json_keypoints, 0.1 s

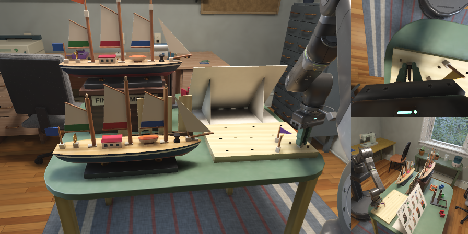R 571 -316 51, 0 0 -100, -18 98 0, 14. Base. Camera -97 303 524, 88 -18 -44, -19 -98 2
{"arm": {"points": [570.6, -316.4, 170.7, 574.0, -332.8, 50.7, 567.8, -299.7, 50.7]}, "base": [0.0, 0.0, 0.000]}

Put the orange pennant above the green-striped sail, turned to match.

{"arm": {"points": [571.4, -316.6, 178.4, 573.4, -326.5, 58.4, 569.6, -306.5, 58.4]}, "base": [0.0, 0.1, 0.000]}
